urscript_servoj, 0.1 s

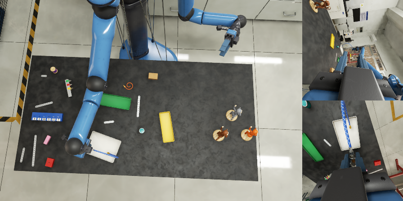R joints 41 52 57 0 -110 -83, 546 -626 228, 0 0 -100, 66 -75 0, 21. L joints 46 0 104 96 -105 -3, 439 274 258, 50 -87 3, -28 -13 95, 34. Torso joints 727. Base. Camera 734 -350 1516, -19 11 -98, 48 88 0
servoj([0.7216, 0.9149, 0.9993, -0.0011, -1.9157, -1.4459]) # right
rq_move(199) # right
servoj([0.7943, -0.0025, 1.8238, 1.6709, -1.8252, -0.0491]) # left
rq_move(163) # left
set_torso([0.727])
set_base([0.000, 0.000, 0.0000])

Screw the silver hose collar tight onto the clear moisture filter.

servoj([0.7218, 0.9212, 1.0150, -0.0004, -1.9372, -1.4460]) # right
rq_move(255) # right
servoj([0.7949, 0.0012, 1.8441, 1.6775, -1.8241, -0.0247]) # left
set_torso([0.709])
set_base([0.000, 0.000, -0.0002])
